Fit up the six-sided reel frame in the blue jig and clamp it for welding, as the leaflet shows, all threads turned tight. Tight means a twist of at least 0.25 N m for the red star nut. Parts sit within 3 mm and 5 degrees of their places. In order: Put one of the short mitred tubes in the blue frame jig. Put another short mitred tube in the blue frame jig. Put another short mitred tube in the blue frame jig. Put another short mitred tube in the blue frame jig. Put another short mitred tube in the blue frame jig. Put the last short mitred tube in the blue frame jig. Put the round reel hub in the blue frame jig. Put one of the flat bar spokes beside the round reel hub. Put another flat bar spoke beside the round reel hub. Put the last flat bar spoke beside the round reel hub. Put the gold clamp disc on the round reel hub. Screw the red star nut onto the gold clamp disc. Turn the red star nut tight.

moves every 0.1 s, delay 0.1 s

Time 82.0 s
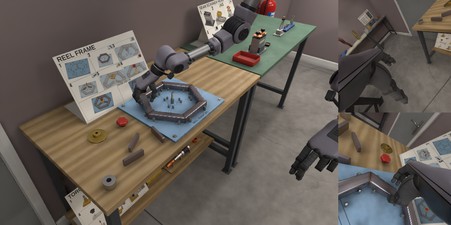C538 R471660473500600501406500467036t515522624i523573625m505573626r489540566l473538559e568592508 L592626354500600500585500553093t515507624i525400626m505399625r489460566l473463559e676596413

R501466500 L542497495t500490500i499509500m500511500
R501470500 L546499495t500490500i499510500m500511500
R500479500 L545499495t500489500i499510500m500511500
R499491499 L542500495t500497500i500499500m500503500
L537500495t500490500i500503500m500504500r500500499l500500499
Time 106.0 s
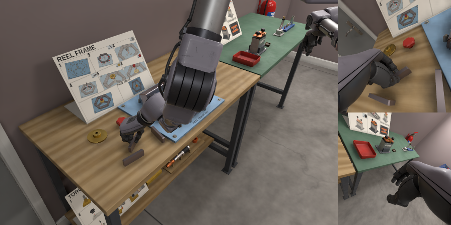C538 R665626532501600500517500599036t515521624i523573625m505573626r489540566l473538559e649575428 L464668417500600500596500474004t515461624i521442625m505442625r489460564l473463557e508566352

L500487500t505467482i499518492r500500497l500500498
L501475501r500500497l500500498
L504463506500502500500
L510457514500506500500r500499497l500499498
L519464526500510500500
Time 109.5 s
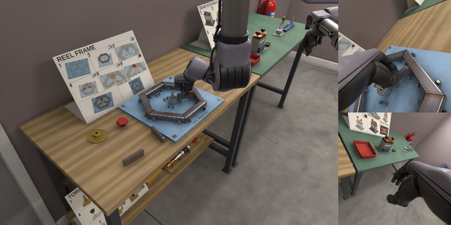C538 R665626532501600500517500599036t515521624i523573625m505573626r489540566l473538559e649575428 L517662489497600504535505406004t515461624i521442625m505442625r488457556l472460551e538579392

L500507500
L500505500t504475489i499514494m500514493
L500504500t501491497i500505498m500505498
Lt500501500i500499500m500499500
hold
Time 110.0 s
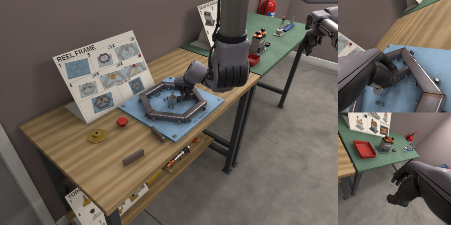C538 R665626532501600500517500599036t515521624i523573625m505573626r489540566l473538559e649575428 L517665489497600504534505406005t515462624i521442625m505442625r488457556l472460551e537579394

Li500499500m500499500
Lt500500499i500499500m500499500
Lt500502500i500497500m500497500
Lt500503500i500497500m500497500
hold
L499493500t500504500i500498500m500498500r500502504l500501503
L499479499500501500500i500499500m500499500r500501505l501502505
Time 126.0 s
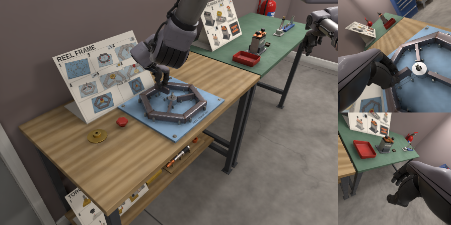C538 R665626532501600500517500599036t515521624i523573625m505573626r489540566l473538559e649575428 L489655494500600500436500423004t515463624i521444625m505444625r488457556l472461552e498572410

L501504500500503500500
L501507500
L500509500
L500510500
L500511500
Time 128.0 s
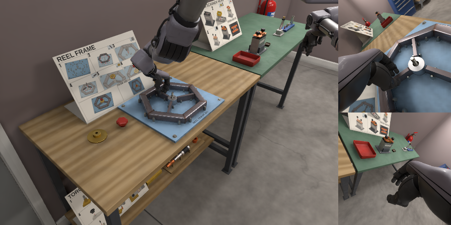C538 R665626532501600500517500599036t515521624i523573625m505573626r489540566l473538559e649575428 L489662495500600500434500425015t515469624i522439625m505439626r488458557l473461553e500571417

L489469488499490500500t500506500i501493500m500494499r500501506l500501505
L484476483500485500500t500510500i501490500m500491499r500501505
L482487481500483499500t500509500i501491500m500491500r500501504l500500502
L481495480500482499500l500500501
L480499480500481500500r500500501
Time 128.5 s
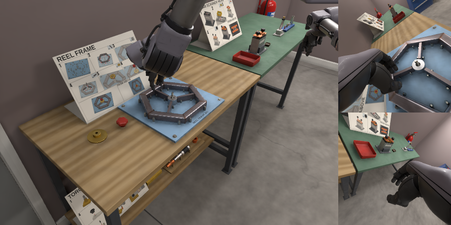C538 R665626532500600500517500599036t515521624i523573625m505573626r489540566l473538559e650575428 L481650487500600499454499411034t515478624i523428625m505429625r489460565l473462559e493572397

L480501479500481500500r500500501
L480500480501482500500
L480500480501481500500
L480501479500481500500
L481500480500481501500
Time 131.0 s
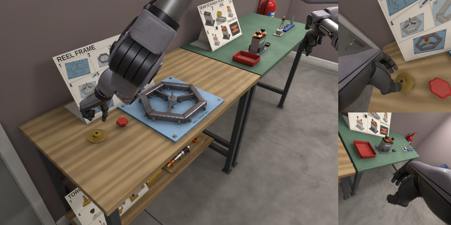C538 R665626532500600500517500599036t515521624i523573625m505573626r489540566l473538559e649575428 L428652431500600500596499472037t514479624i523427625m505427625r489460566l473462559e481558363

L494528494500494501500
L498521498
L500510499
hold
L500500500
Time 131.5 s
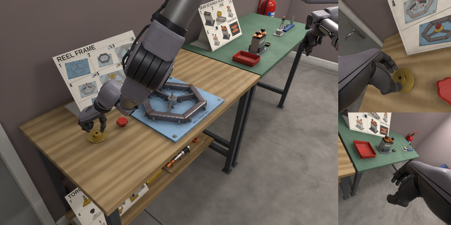C538 R665626532501600500517500599036t515521624i523573625m505573626r489540566l473538559e649575428 L425664427500600500598500482037t514479624i523427625m505427625r489460566l473462559e487565371

hold
hold
L500501501
L500505501
L500508500
L500510499
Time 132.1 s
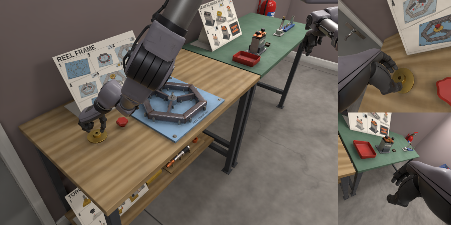C538 R665626532501600500517500599036t515521624i523573625m505573626r489540566l473538559e649575428 L425665428500600500598500482037t514479624i523427625m505427625r489460566l473462559e487565372

L500510500t501498500i500501500m500502500
L500508501t501495500i500504500m500505500
L500506500m500505500
L500504500t500496500i500504500m500505500
Lt500501500i500504500m500505500
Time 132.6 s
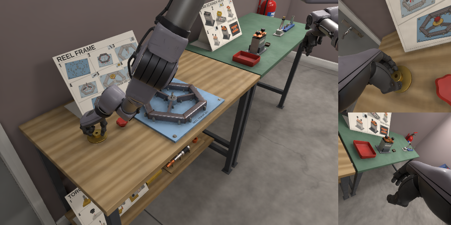C538 R665626532501600500517500599036t515521624i523573625m505573626r489540566l473538559e649575428 L425670428500600500598500482030t515476624i523430625m505431625r489460566l473462559e490568377

Li500504500m500505500
Li500502500m500500499
Lt501486497i500505499m500506497r500500499l500500499
Lt502472491i499511496m500512494r500500497l500500497
Lt504463485i499517494m500518492
Lt504465486i499518494r500500497
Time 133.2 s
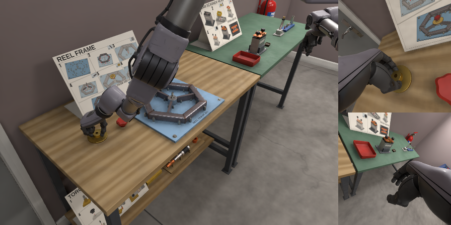C538 R665626532501600500517500599036t515521624i523573625m505573626r489540566l473538559e649575428 L425670428500600500598500482025t515474624i522434625m505435625r489460565l473462558e490568377

Lr500500497l500500498
Ll500500498
L499493500t505466486r500500497l500500498
L499481500r500499497l500499498
L502468502
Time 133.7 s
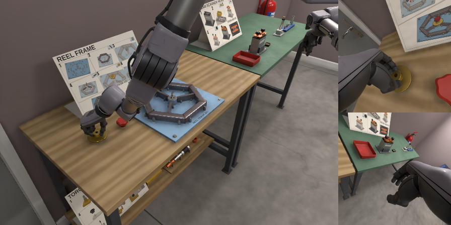C538 R665626532501600500517500599036t515521624i523573625m505573626r489540566l473538559e649575428 L425668428500600500598500483023t514473624i522434625m505436624r489460560l473462554e489568376

L509457507500502500500i498519494r500499497l500499498
L522460515500504499500
L534471524499507499500
L542483530500508500500r500499499l500499499
L544492532500509500500
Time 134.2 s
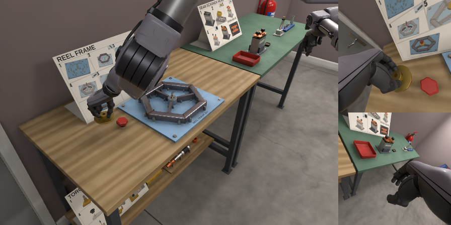C538 R665626532501600500517500599036t515521624i523573625m505573626r489540566l473538559e649575428 L436650436500600500597500475023t514473624i522434625m505436624r488459556l473461552e484560363

L545498532500509499500
L544499532500509499500
L544499532500509500500
L545499533500509500500
L545500533500509499500
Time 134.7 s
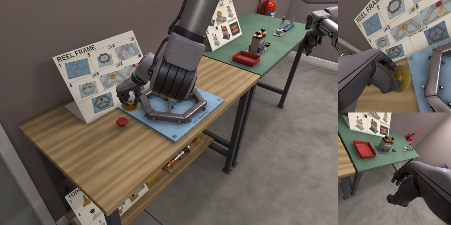C538 R665626532501600500517500599036t515521624i523573625m505573626r489540566l473538559e649575428 L458649452500600499592500461023t514473624i522434625m505436624r488458556l472460551e500570368

L544500532501508499500
L545499532501508500500
L546499532500509500500
L545499532500509500500
L542499531501509499500
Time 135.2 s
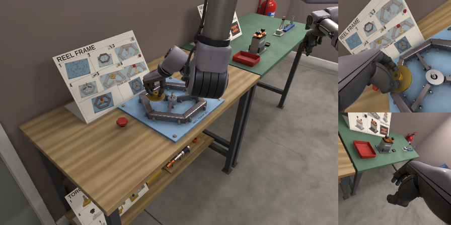C538 R665626532501600500517500599036t515521624i523573625m505573626r489540566l473538559e649575428 L485649472500600499583500445023t514473624i522434625m505436624r488458556l472460551e521578380

L536500526501507499500
L529501521500506500500
L520502514500504500500
L509503507
L501503501
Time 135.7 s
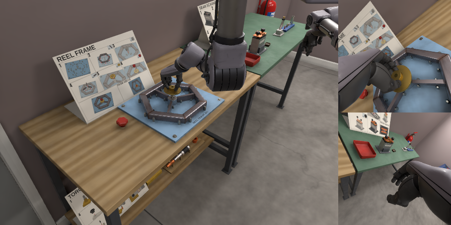C538 R665626532501600500517500599036t515521624i523573625m505573626r489540566l473538559e649575428 L501650484500600500577500436023t514473624i522434625m505436624r488458556l472460551e534580390

hold
L499500500t506466486i498519493m500516493r500499500
hold
hold
hold
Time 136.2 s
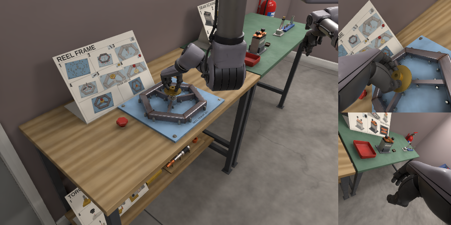C538 R665626532501600500517500599036t515521624i523573625m505573626r489540566l473538559e649575428 L501651484500600500577500436023t516473624i522434625m505436624r488457556l472460551e534580391

L500500499502500499500
L499502498503500498500
L499503498
L499504500
L500505501
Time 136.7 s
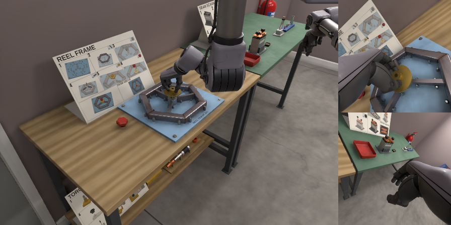C538 R665626532501600500517500599036t515521624i523573625m505573626r489540566l473538559e649575428 L501652483502600502577500436023t516473624i522434625m505436624r488457556l472460551e533580390

L500505501
L500506500
L500508500
L500509500
L500508500
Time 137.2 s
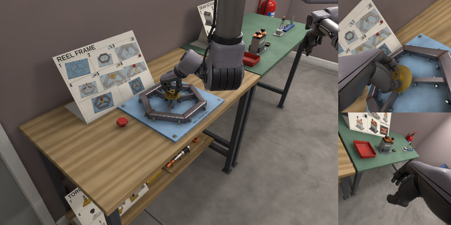C538 R665626532501600500517500599036t515521624i523573625m505573626r489540566l473538559e649575428 L501656483502600502577500436023t516473624i522434625m505436624r488457556l472460551e533580391

L500507500
L500506500t503473491i499515495m500512496
L500504501t501491498i500505499m500504499
Lt500501500i500499500m500499500
L500501500
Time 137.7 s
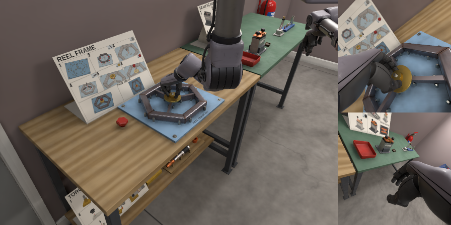C538 R665626532501600500517500599036t515521624i523573625m505573626r489540566l473538559e649575428 L501660484502600502577500436025t516474624i522434625m505436625r488457556l472460551e533580393

Li500499500
Lt500500499i500499500m500499500
Lt500502500i500497500m500497500
Lt500504500i501494500m500493500r500501503l500501502
Li501493500m500493500r500502506l500501504
L499494499t499504500i501493500m500492500r500503506l500501504
L497483498500499500500r500502506l500501505
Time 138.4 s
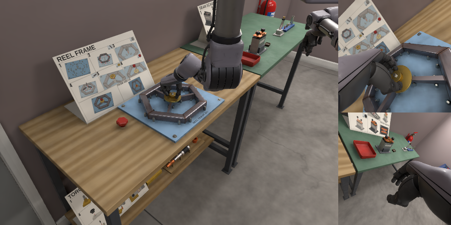C538 R665626532501600500517500599036t515521624i523573625m505573626r489540566l473538559e649575428 L501660484502600503577500436033t516478624i523429625m505430625r488457558l472461552e532580393

L489477492500494500500t499504500i500497500m500496500r500501504l500501504
L478481484499488500500t500506500i500495500m500495500r500500503l500501503
L469488479499485500500
L466493477499483500500i500498500r500500501l500500501
L466497477499483500500
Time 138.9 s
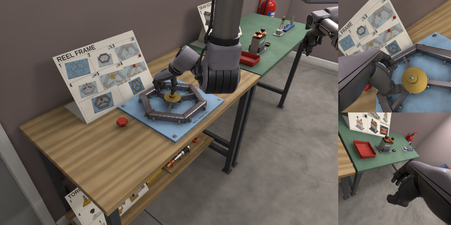C538 R665626532500600500517500599036t515521624i523573625m505573626r489540566l473538559e650575428 L492651477502600502586500449050t515485624i524420625m505421625r489460565l473462559e528579386

L466500477498483501500
L465500476498482501500
L465500476499482501500
L465500476499482501500
L466500477499483500500
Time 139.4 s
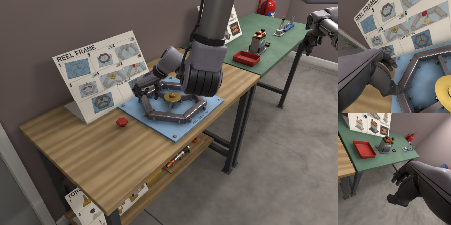C538 R665626532500600500517500599036t515521624i523573625m505573626r489540566l473538559e650575428 L475650465501600501597499477051t515486624i524420625m505420625r489460566l473462559e516578382

L465501476499483500500
L465503476499483501500
L468508478499483501500
L472515480499485500500
L479520485500489500500
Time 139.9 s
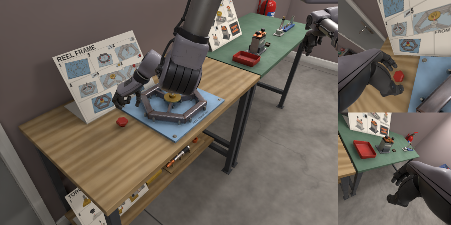C538 R665626532500600500517500599036t515521624i523573625m505573626r489540566l473538559e649575428 L454652450500600500599500513051t515486624i524420625m505420625r489460566l473462559e503574380

L487523491500493500500
L495519497
L499510499
L500504499
L500501500
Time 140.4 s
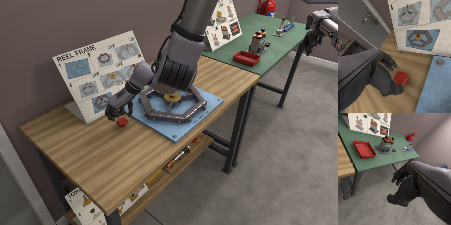C538 R665626532501600500517500599036t515521624i523573625m505573626r489540566l473538559e649575428 L448661445501600500597499525051t515486624i524420625m505420625r489460566l473462559e502575385

hold
hold
hold
L500504500
L500509501
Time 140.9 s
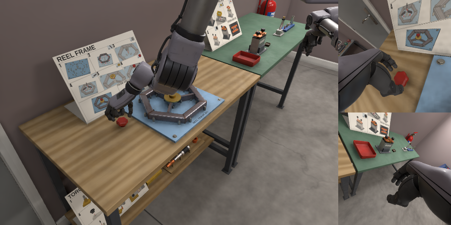C538 R665626532501600500517500599036t515521624i523573625m505573626r489540566l473538559e649575428 L448662445500600500597500525051t515486624i524420625m505420625r489460566l473462559e502575385

L500511501
L500511501t500498501i500502500m500501501
L500508499t500494501i500505500m500504501
L500506500
L500503500t500495500i500505500m500505500
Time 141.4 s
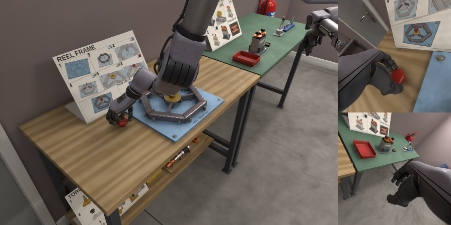C538 R665626532501600500517500599036t515521624i523573625m505573626r489540566l473538559e649575428 L448667445501600500597499525046t515483625i523423625m505422626r489460566l473462559e503576389

Lt500500499i500505500m500506500
L500501500i500499500m500503500
Lt501485497i500506499m500506498r500500499l500500499
Lt503469493i499512498m500511496r500500497l500500497
Lt504460487i499519496m500516494
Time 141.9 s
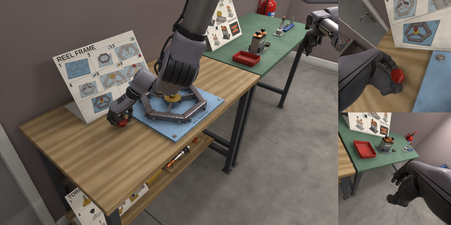C538 R665626532501600500517500599036t515521624i523573625m505573626r489540566l473538559e649575428 L448668446501600500597500525040t515481624i523425625m505426625r489460565l473462559e504576390

Lm500517493r500500497
Lt502470491i499517496m500516495r500500497l500500498
Lt502474493i499515497m500514496l500500498
Lr500500497l500500498
L500501499r500499497l500499498
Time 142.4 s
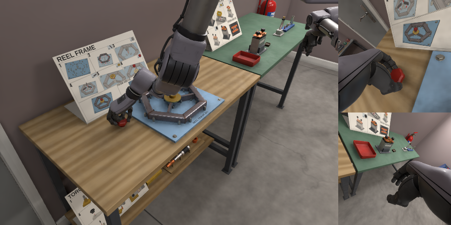C538 R665626532501600500517500599036t515521624i523573625m505573626r489540566l473538559e649575428 L448668446501600500597500525039t515479624i523425625m505426625r489460561l473462555e504576390

hold
Lt503471491i499516496m500515495r500499498l500499498
Lt504467490i499518496m500516495r500499498l500499498
Lt504464487i498520495m500518493
Lt504462486m500519493r500499499
L500495499r500499499l500499499
L500483499
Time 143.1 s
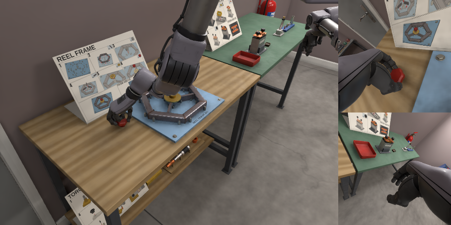C538 R665626532501600500517500599036t515521624i523573625m505573626r489540566l473538559e649575428 L448668445501600500597500524038t515479624i523426625m505426625r488458556l472460552e504576390

L502470502500499500500t504470490i499517496m500515495r500499499
L508461506500497500500t504472491i499516496
L518461514500494500500t504468490i499518496m500516495
L530470522500490500500t504464488i498519495m500518494
L540482528500487500500t504462487i498520495
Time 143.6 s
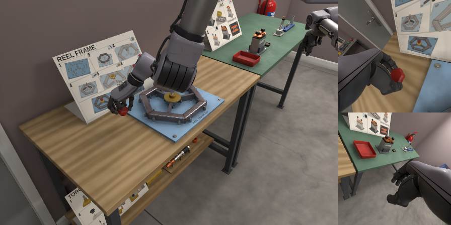C538 R665626532500600500517500599036t515521624i523573625m505573626r489540566l473538559e649575428 L452652448500600500596500529039t515479624i523426625m505426625r488457555l472460551e502574383

L543492530499486500500
L544497531499485500500
L544498532500485499500
L543500530500486499500t504466488i498519495m500517494
L544500531500486500500t503469490i499517496m500515495
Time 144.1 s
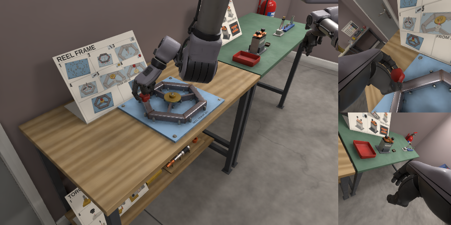C538 R665626532501600500517500599036t515521624i523573625m505573626r489540566l473538559e649575428 L474647464500600500585500553038t515479624i523426625m505426625r488457555l472460551e519579402

L543500530500486500500t503473493i499515497m500513496
L539500527500487500500
L535501525500488500500
L529502520500490499500t503472492
L519503513500494499500
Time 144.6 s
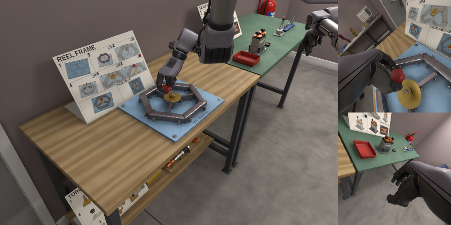C538 R665626532501600500517500599036t515521624i523573625m505573626r489540566l473538559e649575428 L496647480500600500569500573039t515480624i523426625m505426625r488457555l472460551e532575423

L508504506500497500500
L501503501
L499502499
hold
hold
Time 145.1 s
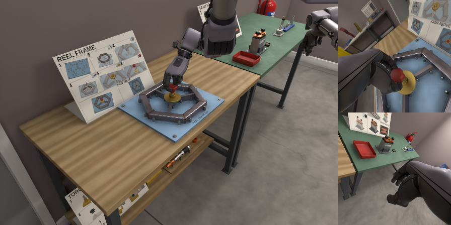C538 R665626532501600500517500599036t515521624i523573625m505573626r489540566l473538559e649575428 L501649484500600500564500577039t515480624i523426625m505426625r488457555l472460551e534572429

hold
L501502500
L502504500
L502504500
L500503500
L500503500
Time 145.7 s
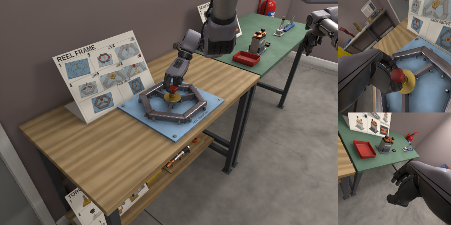C538 R665626532501600500517500599036t515521624i523573625m505573626r489540566l473538559e649575428 L502650484500600500564500577039t515480624i523426625m505426625r488457555l472460551e535572430

L500503500500502500500t503471491i499516496m500514495
L500502499499511500500t503472492i499515497m500513496
L500501499500523500500t503471492i499516497m500514496
L500502499500537500500t504467489i499518496m500515495
L500502498500547500500t504464487i498520495m500517494
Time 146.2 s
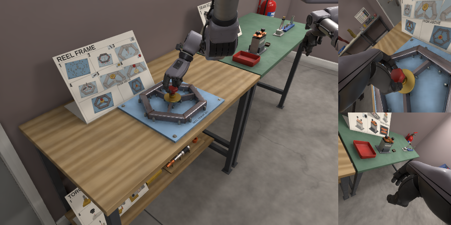C538 R665626532501600500517500599036t515521624i523573625m505573626r489540566l473538559e649575428 L502651484500600500576500564039t515480624i523426625m505427625r488457555l472460551e536573426

L500502498500552500500t504462486m500518493
L500502498501554500500m500518494
L500502498501553500500
L500502498501554500500
L499502498500553500500
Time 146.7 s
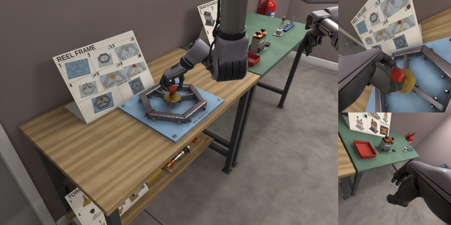C538 R665626532500600500517500599036t515521624i523573625m505573626r489540566l473538559e649575428 L502651483501600499597499475038t515479624i523426625m505427625r488457555l472460551e538579400

L499502498500553500500
L499501498501549500500
L499501498501548500500
L499502498500548500500
L499502499500548500500
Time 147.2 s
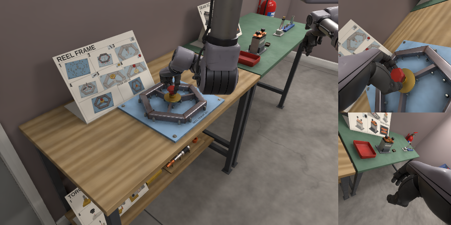C538 R665626532500600500517500599036t515521624i523573625m505573626r489540566l473538559e650575428 L501651483500600499536499407038t515479624i523425625m505426625r488457555l472460551e526579385

L499502499500548499500
L499501499500551499500
L499501499500553499500
L499502499500553499500
L499501499499553499500
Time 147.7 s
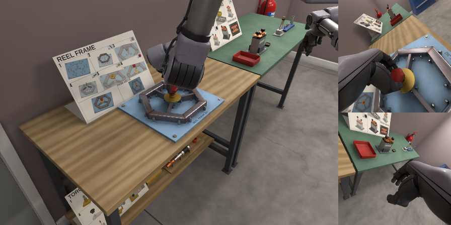C538 R665626532501600500517500599036t515521624i523573625m505573626r489540566l473538559e649575428 L501651483499600500446499416038t515479624i523425625m505426625r488457555l472460551e505576391

L500501500499553499500
L500502500499553499500
L500501500500553500500
L500501500500553500500
L500502500499552500500
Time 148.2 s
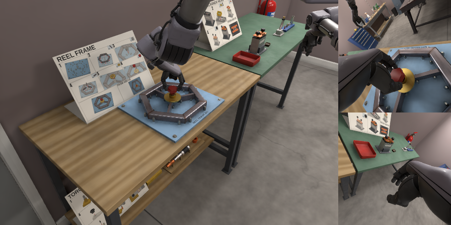C538 R665626532501600500517500599036t515521624i523573625m505573626r489540566l473538559e649575428 L501651484499600501400499500038t515479624i523425625m505426625r488457555l472460551e503572418

L500501500499552501500t503464487i498522494
L501501499499553501500
L501501499499546501500
L500501499499535501500
L500501499499522501500
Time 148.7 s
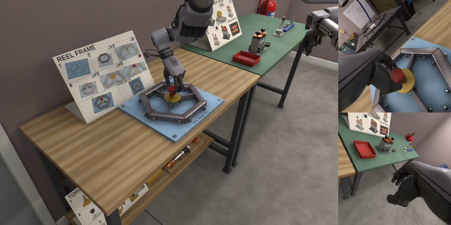C538 R665626532501600500517500599036t515521624i523573625m505573626r489540566l473538559e649575428 L501651484501600501442499581038t515479624i523425625m505426625r488457555l472460551e516563443

hold
L500501499500503500500
L500501499500501500500
Lt504465488i498520495m500518494
Lt502482496i499510498m500509498
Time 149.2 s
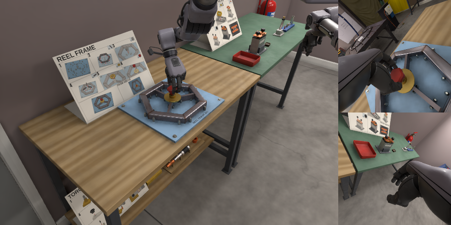C538 R665626532501600500517500599036t515521624i523573625m505573626r489540566l473538559e649575428 L501651484500600500459500591038t514479624i523425625m505426625r488457555l472460551e519562446

Lt500501500i500500501m500501500
Li500499500m500499500
hold
Lt500499500i500499500m500499500
Lt500501500i500499500m500499500
Lt500504500i500495500m500495500r500501501l500500501
Lt501505500i500496500r500502505l500501504
Lt501503500i500498500m500498500r500501506l501503505
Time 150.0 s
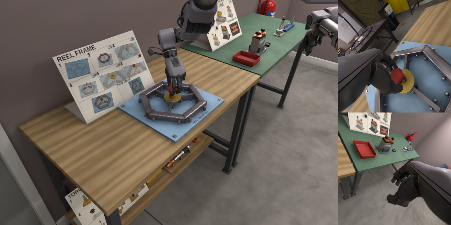C538 R665626532501600500517500599036t515521624i523573625m505573626r489540566l473538559e649575428 L501651484500600500459500591048t514484624i523421626m505422626r488457556l472460551e519562446

Lr500500506l501502506
L500500500500495500500t500503500i500497500m500497500r500501505
L500499499500488500500t500504500r500502504l500500503
L499500498500474500500r500502503
L499500498500458500500
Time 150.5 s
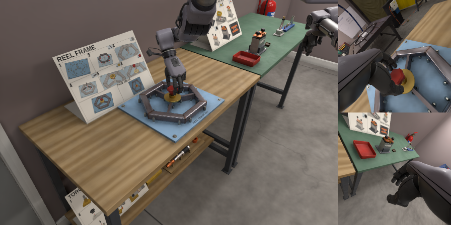C538 R665626532501600500517500599036t515521624i523573625m505573626r489540566l473538559e649575428 L501651484500600500447500585056t515488624i524417626m505418625r489460564l473462558e518562445

L499500499500449500500r500500501l500500501
L500500500500447499500
L500500500501446499500
L500500499501446499500
L500500499501447499500
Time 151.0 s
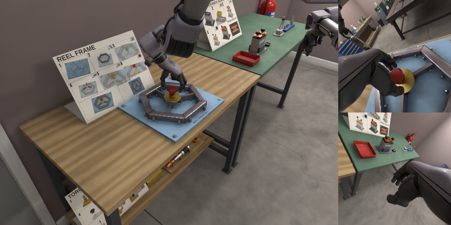C538 R665626532500600500517500599036t515521624i523573625m505573626r489540566l473538559e650575428 L501651484498600500401498515058t515490624i524417626m505417625r489460566l473462560e505571423

L501500500501446499500
L501500500501446499500
L500500499501446500500
L500500500501446500500
L501500500502446500500
